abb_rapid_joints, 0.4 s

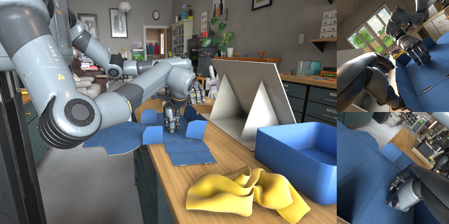R joints 15 28 -35 111 55 -76 -40, 454 -36 819, 1 0 -100, 7 100 0, 11, tips 17 31 124, 25 61 124, 6 56 124, -13 56 121. L joints 37 26 -19 67 102 -83 -81, 585 76 877, -5 -52 -86, 10 85 -52, 83, tips 17 3 124, 28 -97 125, 6 -96 125, -17 -97 121. Torso joints 676. Base. Camera 251 -753 1096, 25 93 -27, 96 -26 -1
T_ROB_R: MoveAbsJ [15.3,27.7,-35.0,111.3,55.3,-75.6,-39.5], vmax, fine, tool0;
T_ROB_R: g_MoveTo 11.3;
T_ROB_R: Set_thumb [16.8,31.1,123.7];
T_ROB_R: Set_index [24.8,61.3,124.2];
T_ROB_R: Set_middle [5.6,56.5,124.2];
T_ROB_R: Set_ring [-13.4,55.7,120.8];
T_ROB_L: MoveAbsJ [37.1,26.1,-18.5,67.0,102.2,-83.2,-80.9], vmax, fine, tool0;
T_ROB_L: g_MoveTo 83.4;
T_ROB_L: Set_thumb [16.7,3.4,123.8];
T_ROB_L: Set_index [28.1,-96.5,125.3];
T_ROB_L: Set_middle [5.6,-96.4,124.9];
T_ROB_L: Set_ring [-17.0,-96.5,120.8];
Set_torso [676.4];
Set_base [0.0,0.0,0.0];

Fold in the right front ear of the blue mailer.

T_ROB_R: MoveAbsJ [14.9,27.4,-35.3,109.5,55.8,-74.4,-41.0], vmax, fine, tool0;
T_ROB_R: g_MoveTo 0.0;
T_ROB_R: Set_thumb [17.2,39.2,123.1];
T_ROB_R: Set_index [24.7,55.1,124.4];
T_ROB_R: Set_middle [5.6,51.3,124.8];
T_ROB_R: Set_ring [-13.5,52.3,120.8];
T_ROB_L: MoveAbsJ [30.2,28.4,-17.7,77.5,101.7,-80.0,-76.2], vmax, fine, tool0;
T_ROB_L: g_MoveTo 83.2;
T_ROB_L: Set_thumb [16.1,2.7,123.8];
T_ROB_L: Set_index [28.2,-96.7,125.2];
T_ROB_L: Set_middle [5.6,-96.5,125.0];
T_ROB_L: Set_ring [-17.3,-96.6,120.8];
Set_torso [674.8];
Set_base [0.1,0.0,0.0];
